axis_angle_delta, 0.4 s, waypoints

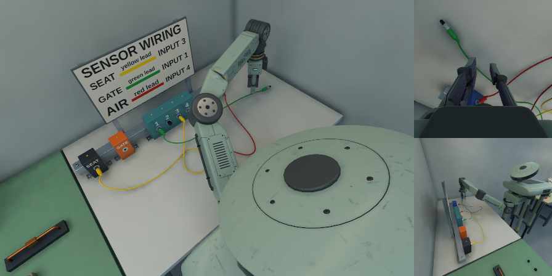R 645 -442 88, -1 0 -100, -71 70 1, 28. Base. Camera 113 155 771, 52 -32 -79, -62 -78 -9

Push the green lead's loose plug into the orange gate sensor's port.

position: 1.2 -8.1 -1.9; rotation: 0.00 -0.02 1.00 31.9
base: 0.0 0.0 0.0
